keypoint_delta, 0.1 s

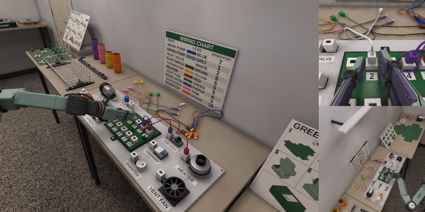R -129 520 684, 65 54 53, 64 -1 -77, 26. Base. Camera 1450, 2 57 82, 100 -3 0

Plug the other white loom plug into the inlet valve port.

R481467486493509499497511491 B500500500
